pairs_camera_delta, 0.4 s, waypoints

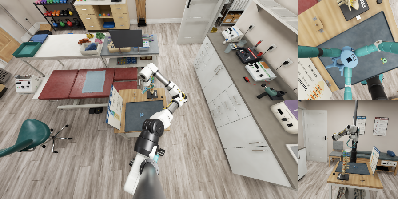R -33 -100 1047, -1 35 94, 59 76 -27, 28, tips 0 -20 167, 18 10 166, -18 10 167. Base. Head -69 61. Camera 2030, 0 -47 -88

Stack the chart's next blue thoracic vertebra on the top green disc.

position x=+44 y=-109 z=-15 rotation rx=-1.1 ry=+0.9 rz=+1.5 grip=-15 thumb thumb_x=+0 thumb_y=+7 thumb_z=-3 index index_x=-9 index_y=-5 index_z=-5 middle middle_x=+9 middle_y=-6 middle_z=-5 | base forward=+0 left=+0 turn_left=+0.0
